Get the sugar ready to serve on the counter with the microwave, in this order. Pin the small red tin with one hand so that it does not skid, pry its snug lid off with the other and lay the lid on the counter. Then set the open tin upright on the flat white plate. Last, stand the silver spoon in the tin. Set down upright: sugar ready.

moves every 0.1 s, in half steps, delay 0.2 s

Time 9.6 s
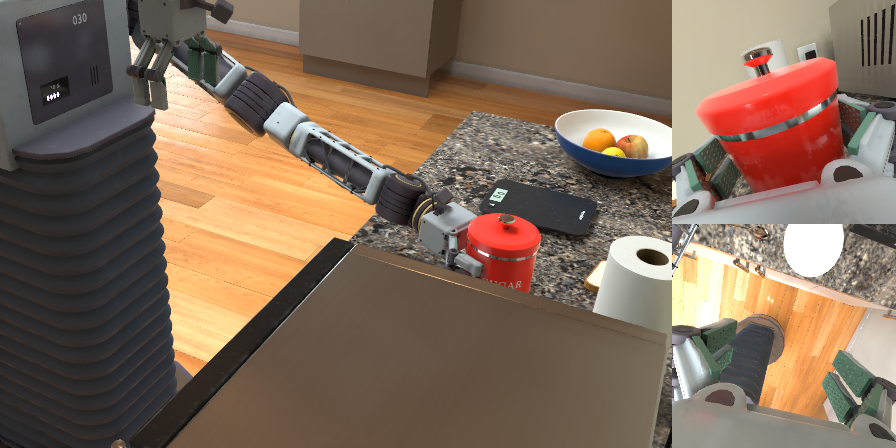C530 R448599503500600500456500410112e360560458 L574663492566508425425500434112e466643608

L496492507500500500460
L496492507500500500460
L495492506500500500460
L495492506500500500490
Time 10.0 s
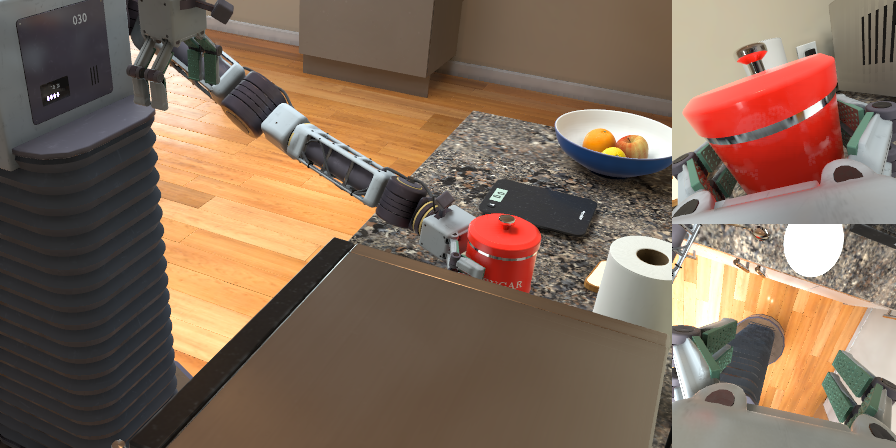C530 R448599503500600500456500410112e360560458 L574664491566509426425500434107e465642605

L495494506500500500490
L495494506500500500490
hold
hold
hold
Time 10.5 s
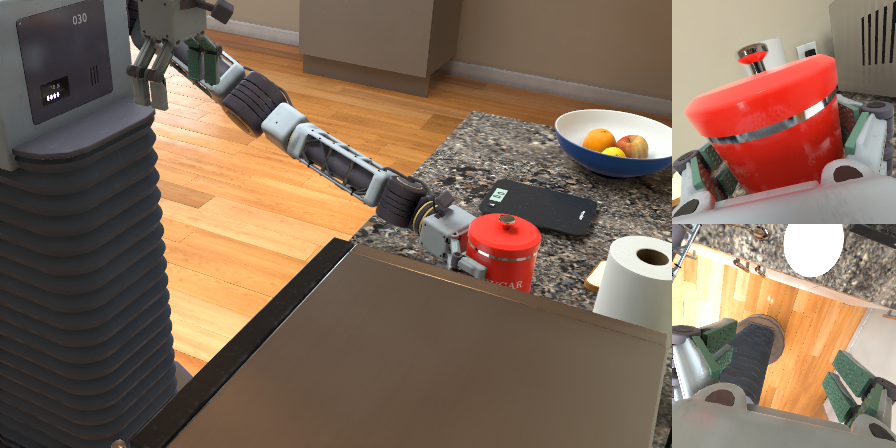C530 R448599503500600500456500410112e360560458 L574664491566509426425500434106e465642605

hold
hold
hold
L496492507
L495490510
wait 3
L495492506
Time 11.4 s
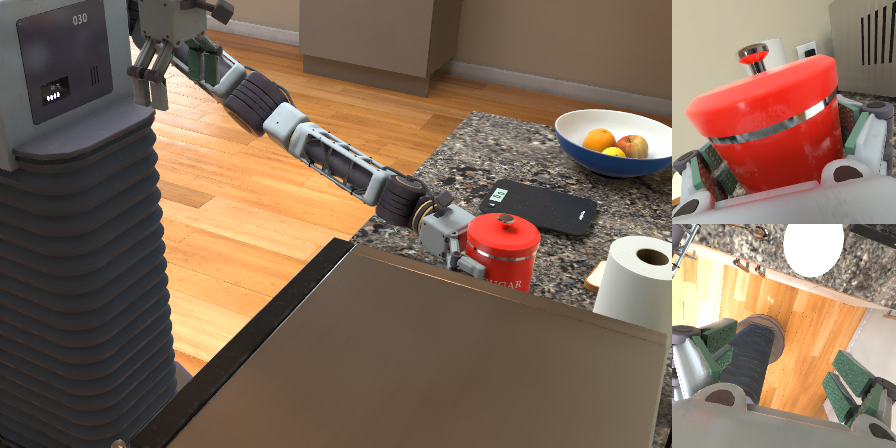C530 R448599503500600500456500410112e360560458 L574664492566509426425500434106e465642606

R505498503499500498460 L493482506
R526504503499500496460 L485468507
R544510501496500493460 L479456506
R557512502495500491460 L465464508500498500500
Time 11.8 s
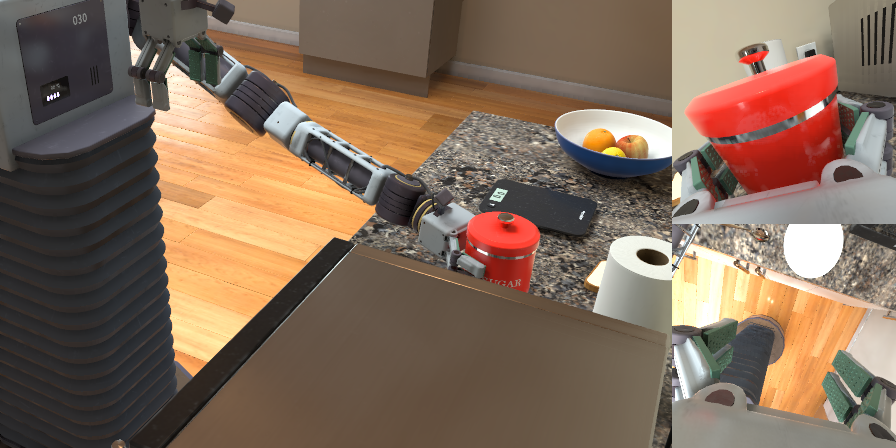C530 R449599503501600500456501410108e360560458 L573662492566509426425500433106e466642607

R561514502495498491473 L448476507
R565516501495498489500e546498520 L435486507499498498500
R577518500494498487500e551498524 L423488507499498498500
R591520498493500485500e561504530 L412492508
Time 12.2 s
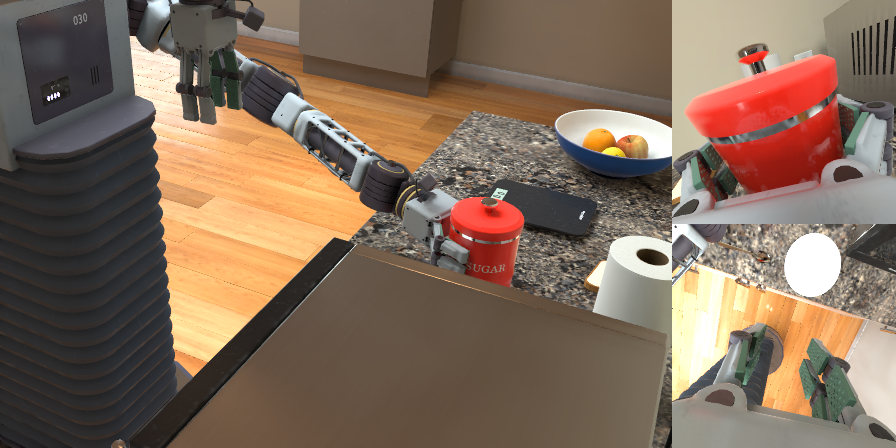C530 R462602502506600497456500410056e368560460 L565657493567509427426500432106e471642619

R600524499493500483500e566510532 L416498506498498501500
R604524498492498481500e567514534 L428504505498496501500
R602524498491498484500e565516537 L451508502
R601526497491498484500e568518540 L467520502
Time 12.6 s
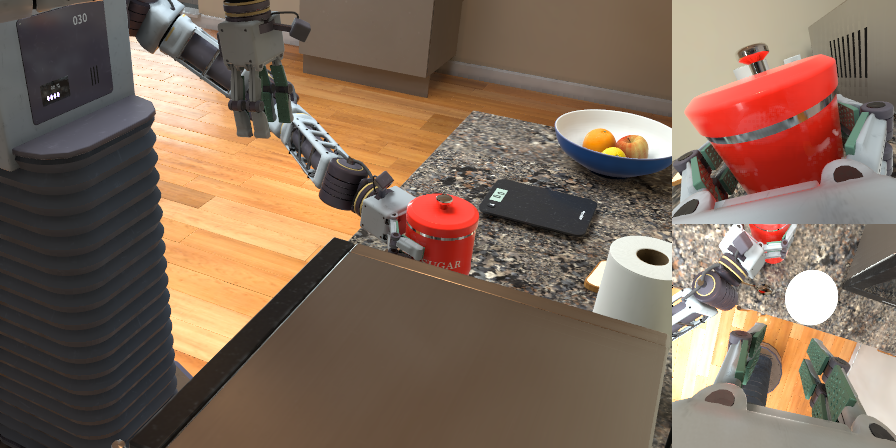C530 R479606501515599493456500410056e379560466 L550657494568510428427500431106e470649629

R602524498492498481500e564522539 L484526503499500498500
R602524498492500481500e563526544 L490526501
R599524497493500483500e564530547 L494516502
R598524498493498483500
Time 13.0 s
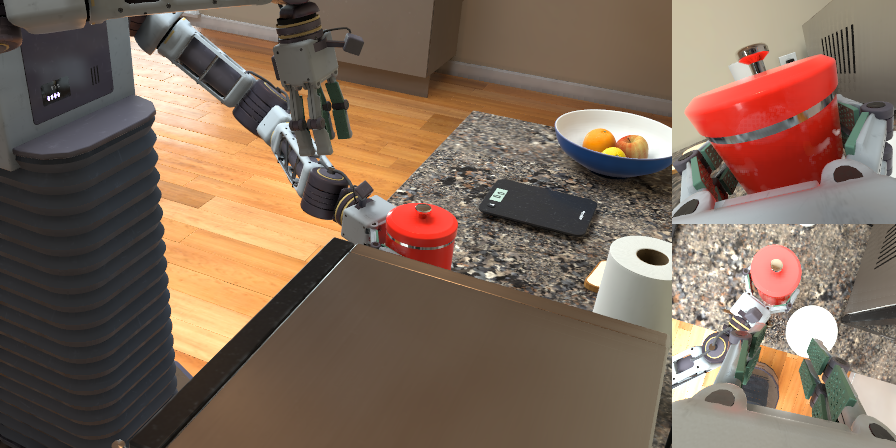C530 R504613500527596488458500409056e392563474 L542662494569509429428500430106e467655631

R585520497493498483500
R573518499493498485500
R560512499495500489500
R549510498495500491500
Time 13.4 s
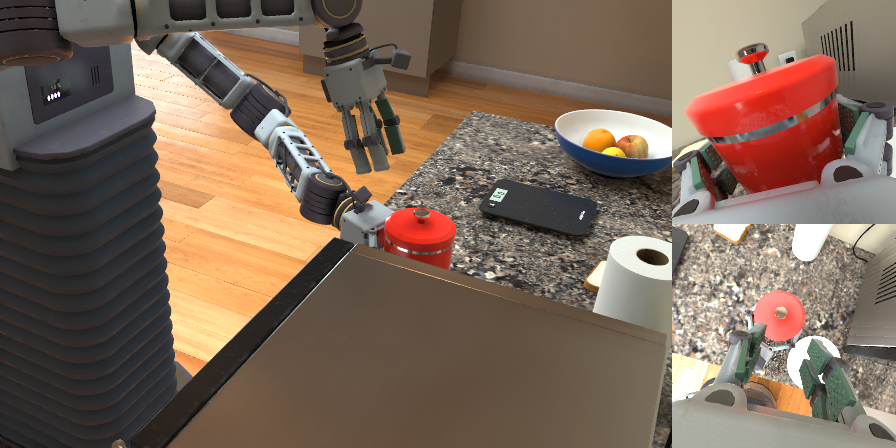C530 R524618500536592484458500409056e404569483 L542663494569509429428499430106e465656630

R529506500498500492500
hold
R498496499 L498498501
hold
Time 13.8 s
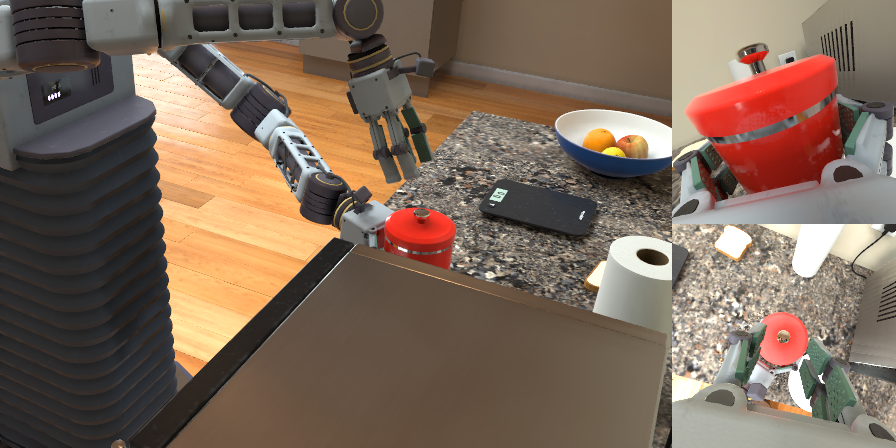C530 R533621499541590482459500409056e410573490 L542663494569509429428499430106e465656630

hold
hold
R496496501
R494494500
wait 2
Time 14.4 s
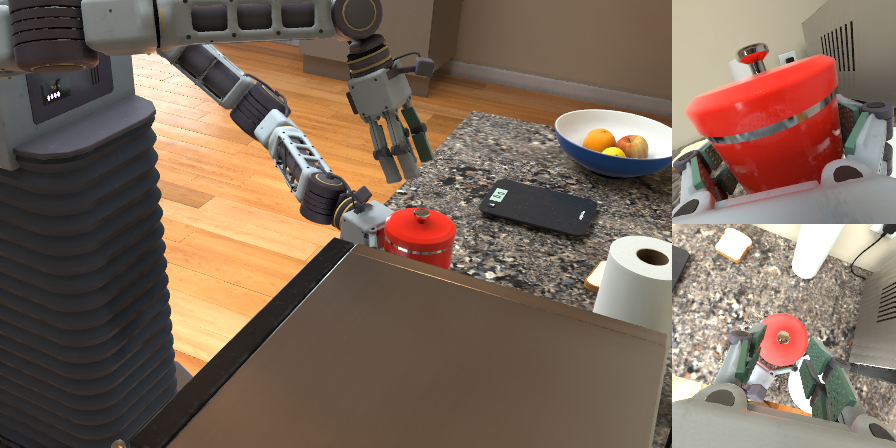C530 R533620499541589481459500409056e410573490 L542663494569509429428499430106e465656630

hold
R504518499498500501489
R509540495
R514554492
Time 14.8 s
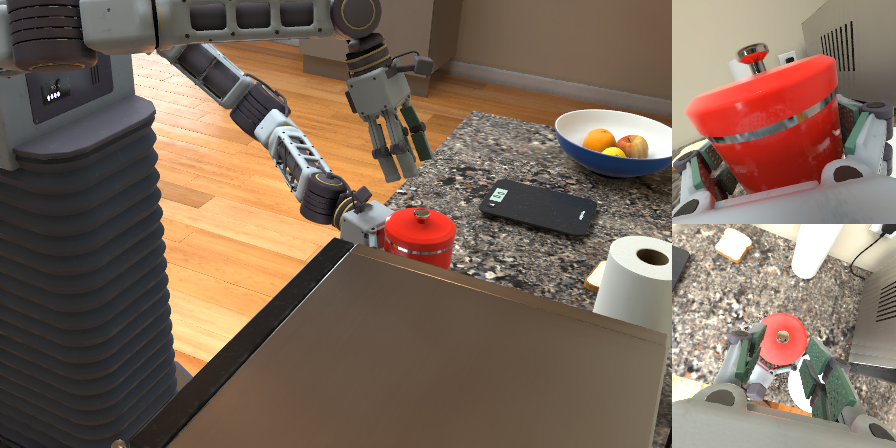C530 R533620499541589481459500409056e410573489 L542663494569509429428499430106e465656630

R516552491
R512548492
R510536493
R510526493
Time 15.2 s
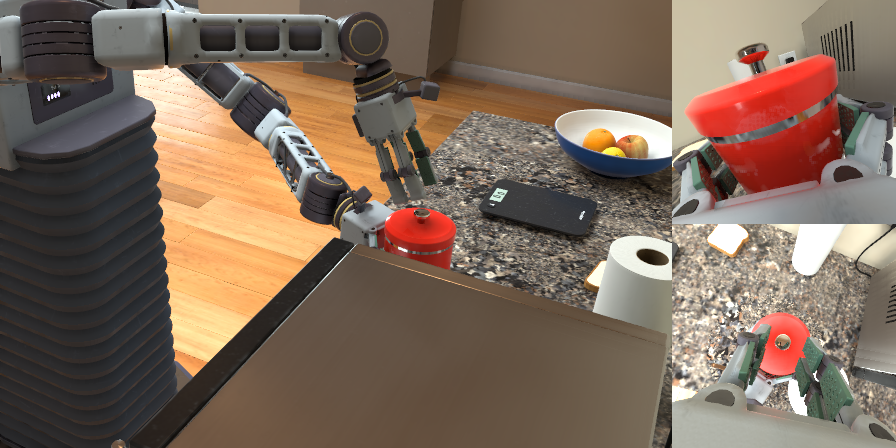C530 R536630497541589481458499409045e413579491 L542663494569509429428499430106e465656630

R507524496
R503514497
hold
hold
